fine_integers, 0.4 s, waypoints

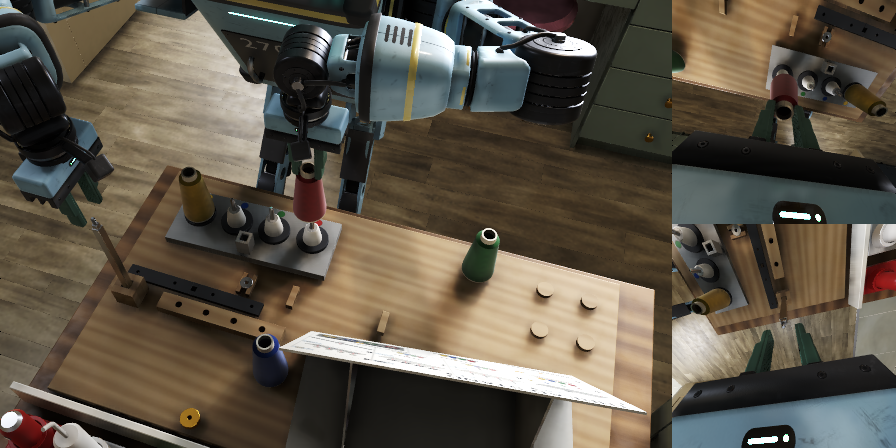R 583 -132 266, 0 1 -100, 100 -1 0, 32. L 393 131 230, -1 -2 -100, 2 -100 2, 25. Base. Camera 985 360 966, -56 -17 -81, -30 95 0
58333,-13250,26559,-22278,-22020,-41,3167,39328,13091,22996,31251,381,-123,2493,0,0,0

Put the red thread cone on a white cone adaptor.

58234,-13296,26568,-22372,-21923,-45,3167,39805,13240,20496,31268,442,166,0,-22,10,1
